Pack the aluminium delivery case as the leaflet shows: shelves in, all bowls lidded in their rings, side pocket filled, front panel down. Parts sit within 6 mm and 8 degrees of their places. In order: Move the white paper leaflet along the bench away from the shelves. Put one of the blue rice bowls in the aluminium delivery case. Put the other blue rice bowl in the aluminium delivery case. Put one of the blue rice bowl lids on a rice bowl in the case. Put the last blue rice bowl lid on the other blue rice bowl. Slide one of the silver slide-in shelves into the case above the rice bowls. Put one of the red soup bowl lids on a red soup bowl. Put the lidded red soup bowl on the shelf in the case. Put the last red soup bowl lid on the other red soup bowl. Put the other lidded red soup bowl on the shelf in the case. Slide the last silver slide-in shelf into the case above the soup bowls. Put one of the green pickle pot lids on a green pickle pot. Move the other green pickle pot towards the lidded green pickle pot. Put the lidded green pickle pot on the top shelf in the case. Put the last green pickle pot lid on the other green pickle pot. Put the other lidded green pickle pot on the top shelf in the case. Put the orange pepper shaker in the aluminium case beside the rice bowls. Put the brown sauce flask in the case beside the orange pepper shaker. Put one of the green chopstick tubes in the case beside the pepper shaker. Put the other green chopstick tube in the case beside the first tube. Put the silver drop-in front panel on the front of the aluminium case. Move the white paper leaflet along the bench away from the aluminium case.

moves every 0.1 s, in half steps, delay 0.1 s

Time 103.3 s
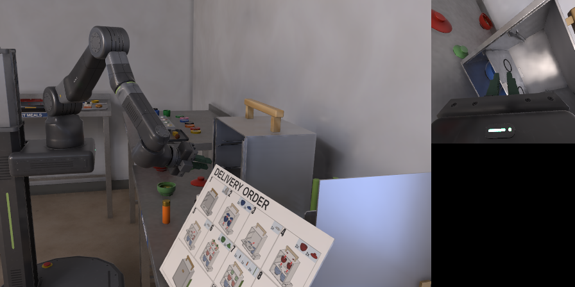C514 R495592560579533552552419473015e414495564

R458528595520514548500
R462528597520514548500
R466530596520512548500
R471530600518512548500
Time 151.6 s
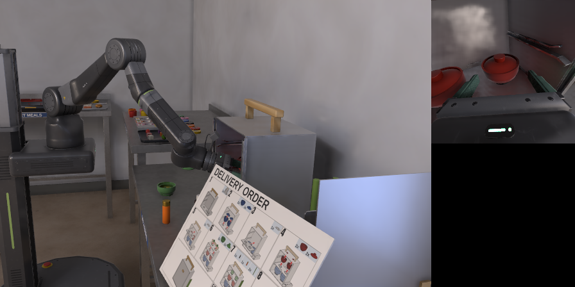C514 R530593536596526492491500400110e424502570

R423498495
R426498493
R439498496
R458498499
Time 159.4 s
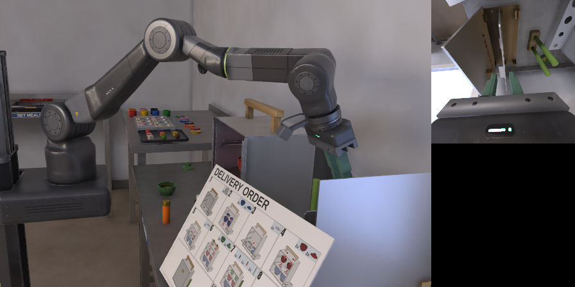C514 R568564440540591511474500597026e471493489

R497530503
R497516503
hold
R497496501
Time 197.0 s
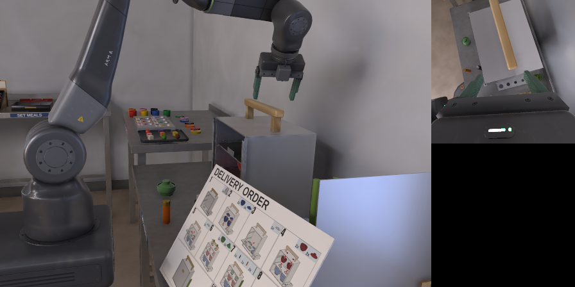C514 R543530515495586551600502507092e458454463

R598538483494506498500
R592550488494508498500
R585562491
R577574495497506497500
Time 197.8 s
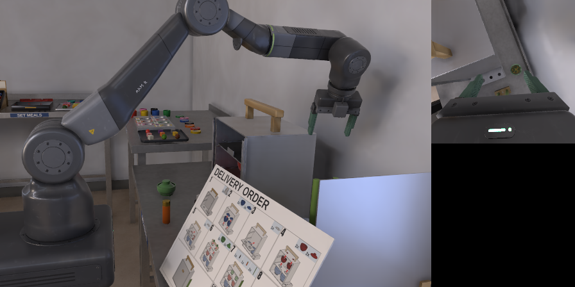C514 R581556510500590544600501498092e491479470

R538600506
R534602506
R529604507498502499500
R525602507
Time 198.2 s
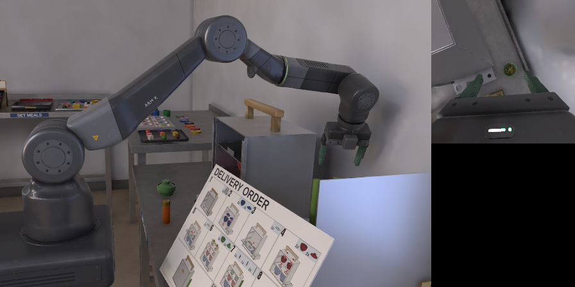C514 R590578511501590543600500496092e501494473

R519600507
R515594506
R511572504
R507550505
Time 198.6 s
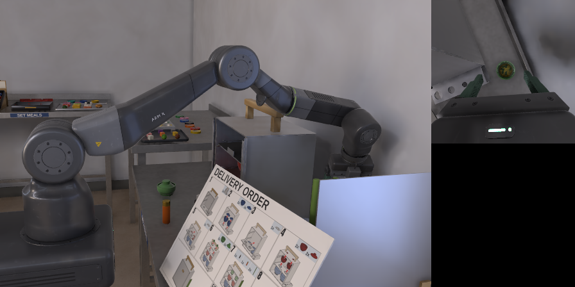C514 R595600513501591542600500496092e509509476

R501524503
hold
hold
hold
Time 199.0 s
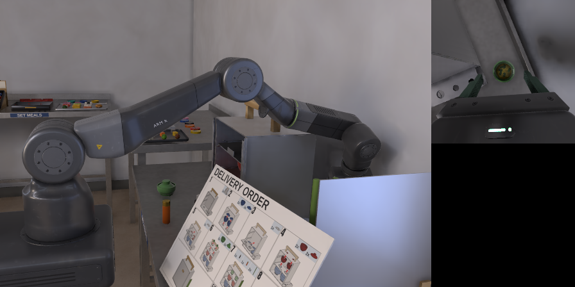C514 R596607514502591542600500496092e511514477

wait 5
R497498501
hold
hold
hold
R499514504
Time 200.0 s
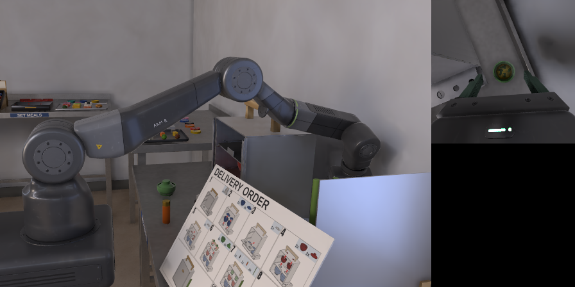C514 R596607514502591542600500496092e511514477

R500530506
R498544510
R498546510
R498550510
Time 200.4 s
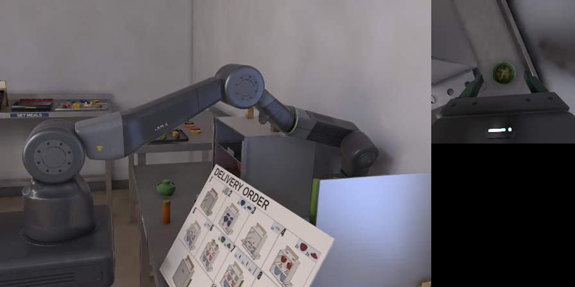C514 R596614516502591542600500496092e512518478

R498550510
R498544510
R500532506
R499524504
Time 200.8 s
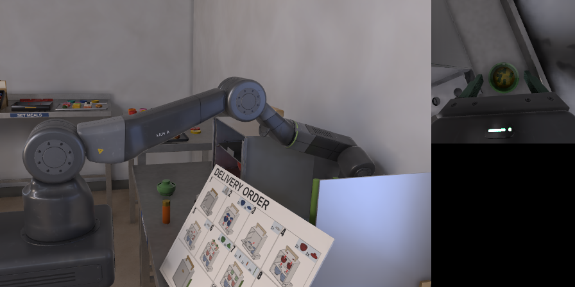C514 R596625518502591542600500496092e514526480

R497518501
R497508501
R500500500
hold
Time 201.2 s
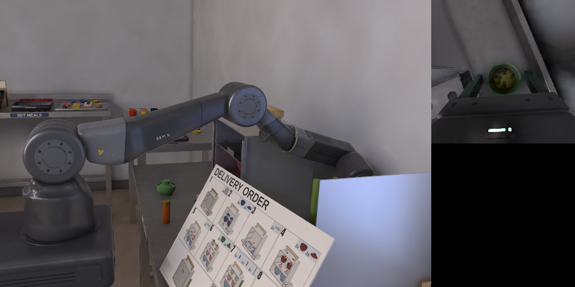C514 R596628518502591542600500496092e514529480

hold
R498498499500500500460
R498498499500500500460
R498498499500500500460
hold
R498498499501500498460
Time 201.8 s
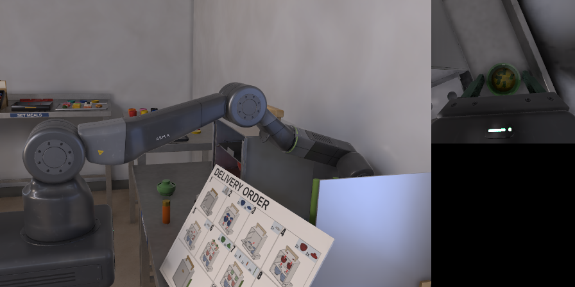C514 R596628518502591542600500496075e514529480

R498498499501500498490
R498498499500500500490
R498498499500500500490
hold
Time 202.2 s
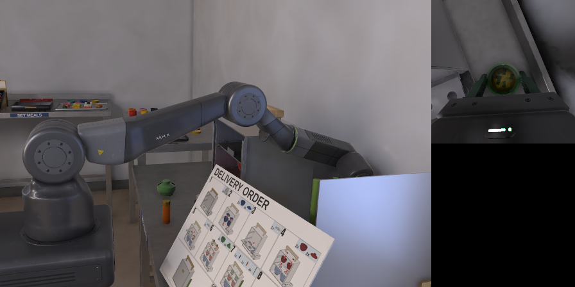C514 R596628518502591542600500496071e514529480

hold
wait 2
R498478499
R496456499
R493432495
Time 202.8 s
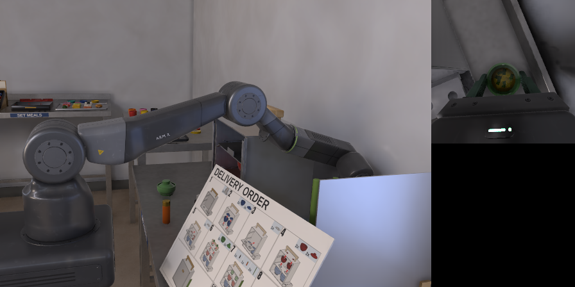C514 R596627518502591542600500496071e514528480

R490418492
R487406489
R483402487500498500500
R477400487500494500500
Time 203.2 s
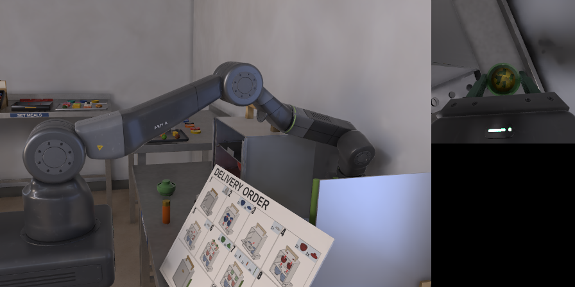C514 R595610517502591542600499496071e510514479

R471398485499490502500
R463398484499486502500
R458400482500486500500
R449402481502484501500
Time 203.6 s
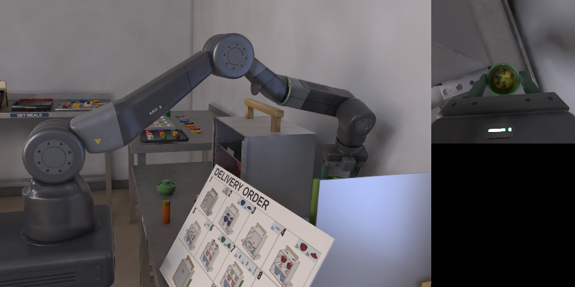C514 R589588514499591542600500502071e504498476

R441406480502484501500
R434412482500484500500
R430416482500482500500
R423420484499480502500
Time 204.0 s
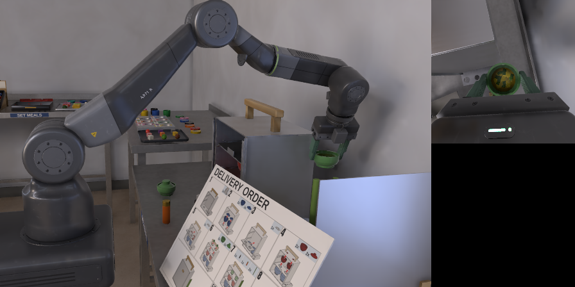C514 R577568510495590542599499514071e493482471

R418426484499480502500
R411434486500480500500
R405440490500480500500
R401446495499480502500
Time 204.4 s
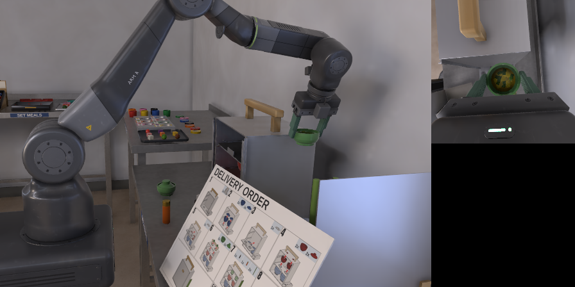C514 R559553506489590541596499528071e479467467

R398454498499478502500
R395464506500476500500
R393472513500476500500
R392482519500476500500
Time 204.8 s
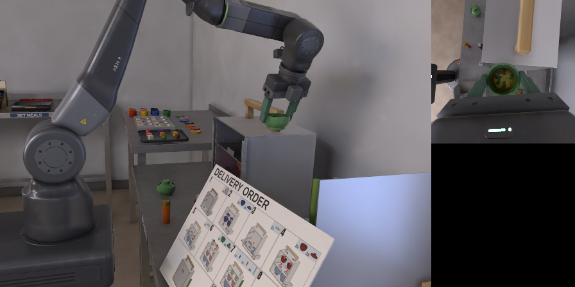C514 R538543506482590539590499543071e462456465

R394494526499474502500
R397506536499474502500
R400516544500476500500
R407528548500476500500
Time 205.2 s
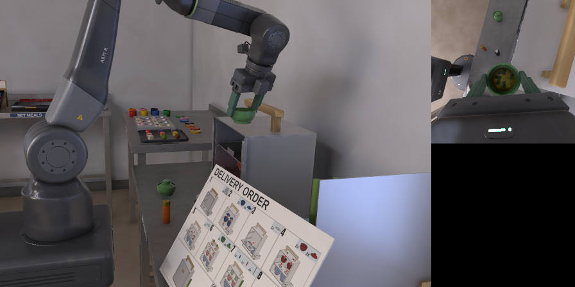C514 R515541512475591534580500559071e448450464

R416538554500476500500
R425550557500476500500
R432558556502478501500
R438566556502480501500
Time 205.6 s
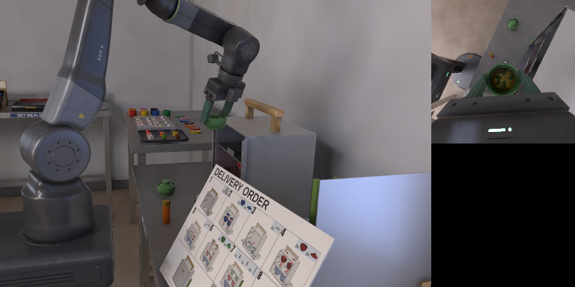C514 R496550524470591529568500573071e443450468

R445570554500482500500
R452576553500486500500
R456580550500488500500
R459584547500492500500
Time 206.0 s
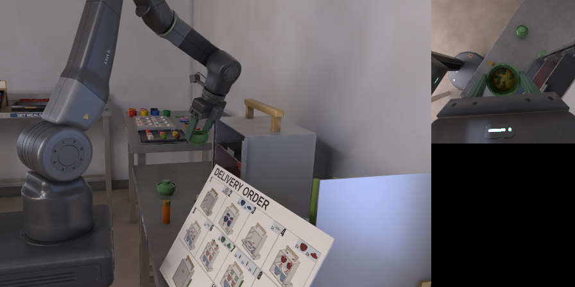C514 R484566536466591524558500582071e446453479

R463586546502496501500
R467590543502498501500
R468592539
R470592536
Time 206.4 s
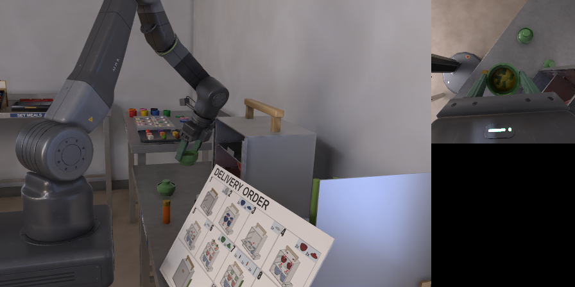C514 R476585547464590523554500584071e450461493

R471594532
R472596528
R473594526
R477586521
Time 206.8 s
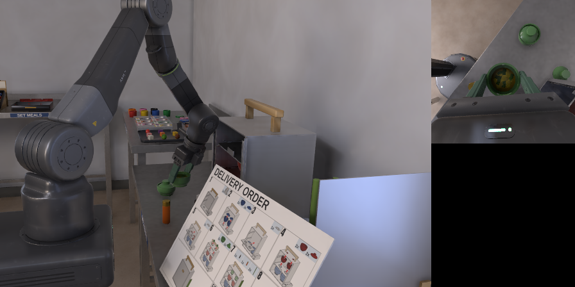C514 R470607555464590523554500584071e454473509

R481576516
R489556507
R497536501
R499522497
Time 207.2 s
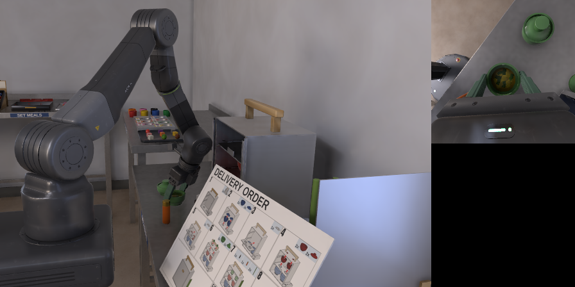C514 R466624559464590523554500584071e457485519

R499516497
R499508497
hold
hold
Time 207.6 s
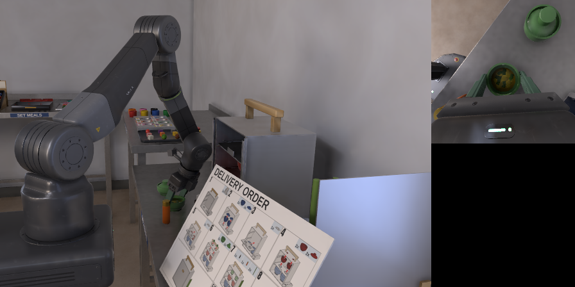C514 R466628559464590523554500584071e459488521

hold
R499498497500500500512
hold
hold
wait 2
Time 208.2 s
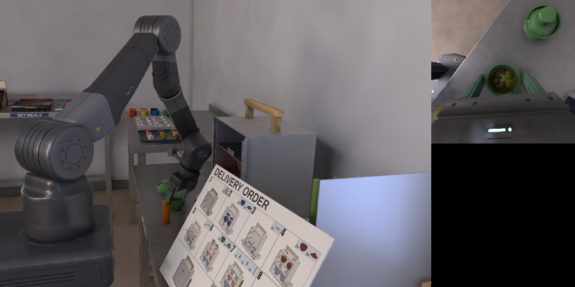C514 R466628559464590523554500584083e459488521

hold
R501480498501498498509
R501462496501496498500
R500454494499484497500
R498458493498470495500
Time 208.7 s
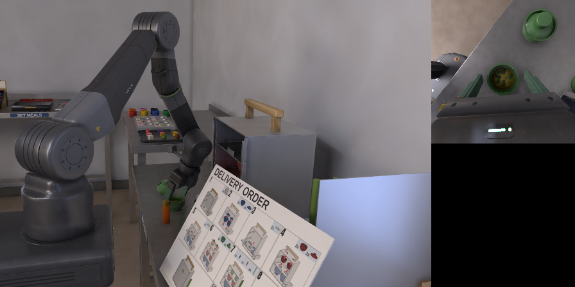C514 R466624559465591523553499585092e457485519

R493470495496458492500
R489484494495448492500
R490492492495442492500
R493492491493442489500
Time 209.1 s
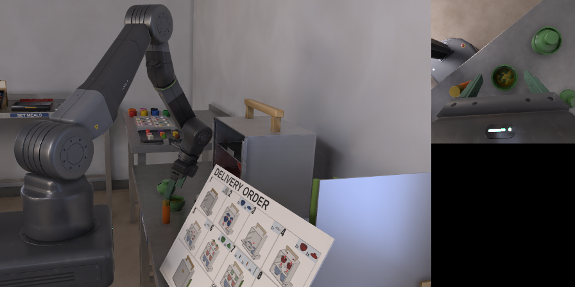C514 R465618557464593509525500597092e453482519

R493494489493442489500
R493496491491440490500
R493498491489440489500
R494498493489442489500
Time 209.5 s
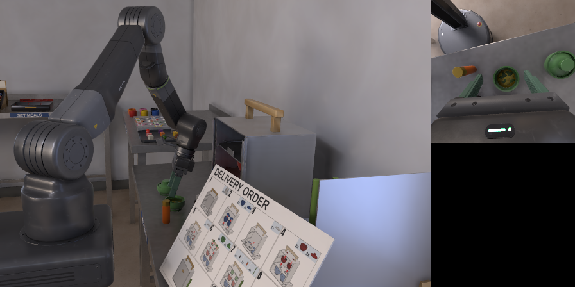C514 R464617556471595489480505598092e447483522

R494500493488442491500
R495500496488442491500
R494500498486442493500
R494500498484442492500
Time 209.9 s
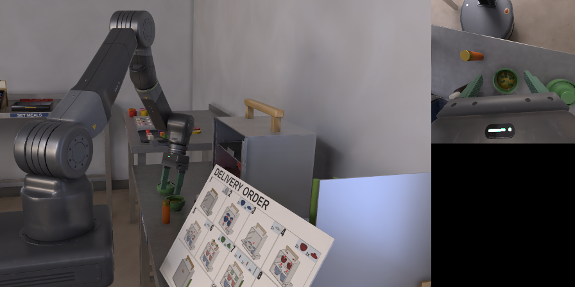C514 R463617555487595471441516579092e440486527

R494502500482442491500
R492502504481444493500
R493502508479444492500
R493500508478444492500
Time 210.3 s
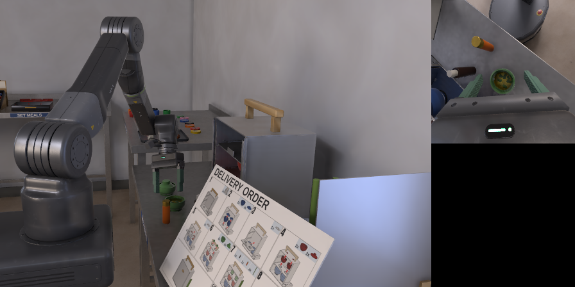C514 R462617556508590458415528544092e431490532

R491500512478446492500
R492498516475446493500
R489498517473446492500
R488496521474446490500
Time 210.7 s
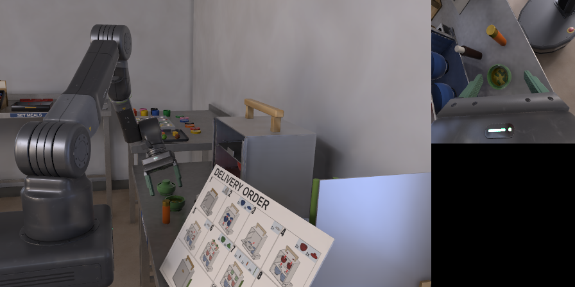C514 R460617559533581451407537499092e422495537

R487496523472448489500
R484496526470450489500
R480494531471450487500
R478494535469450486500
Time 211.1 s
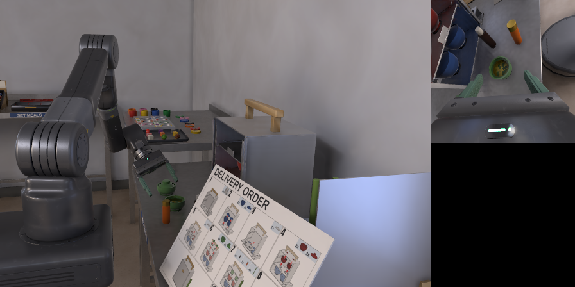C514 R457617564558566453419538455092e411502541

R475492538468450484500
R472492541468450484500
R467492543468452484500
R463492546468452482500
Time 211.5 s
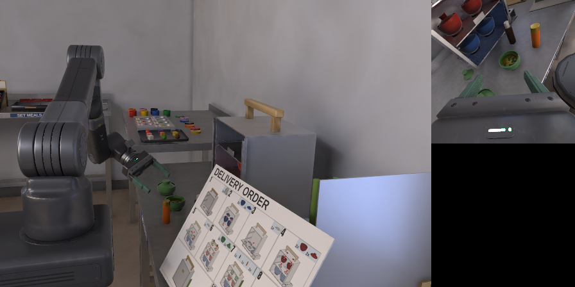C514 R451615573580548465447531421092e400510544

R458494548469452480500
R454494549471454481500
R455494547474458484500
R461496541476464485500
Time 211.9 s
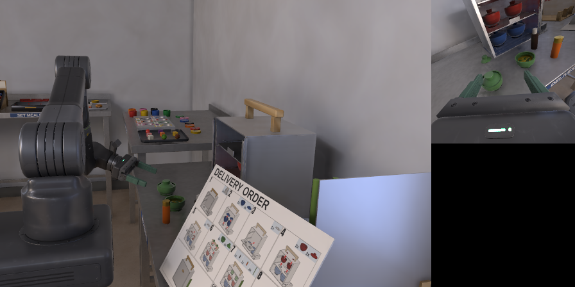C514 R442614584595530488483514403092e390518545

R472496530483472489500
R480498520489482494500
R490498509494490498500
hold
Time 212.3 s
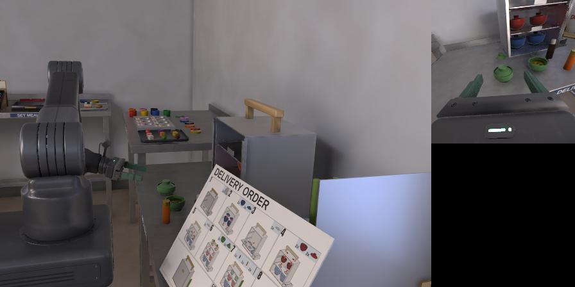C514 R435613591598521505505501400092e385522545

hold
hold
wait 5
R505500498
hold
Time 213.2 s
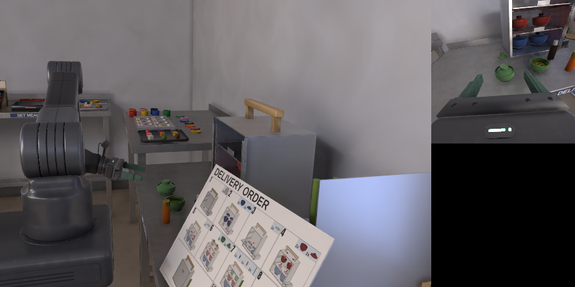C514 R435613591598521506506500400092e385521545

hold
hold
R518508498
R536520501
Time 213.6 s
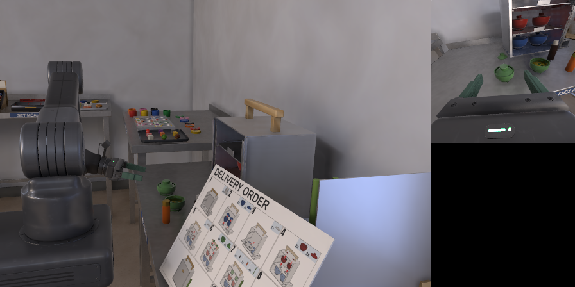C514 R435614591598521506506500400092e385522545

R549528501
R551530500
R554530499
R553528501
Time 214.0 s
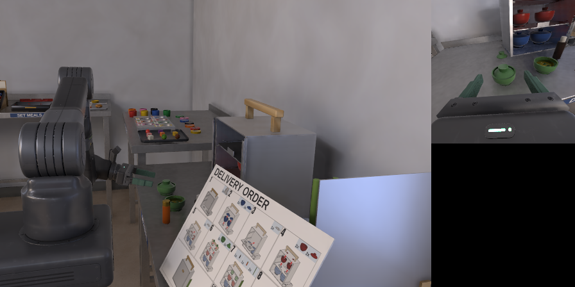C514 R446620592598521506506500400092e392526548

R549524501
R542520501
R534512500
R524508498
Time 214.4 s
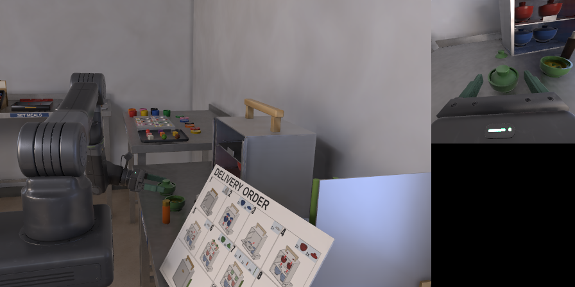C514 R456625592598521506506500400092e400530550

R513504499
hold
hold
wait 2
R501498498501500498460
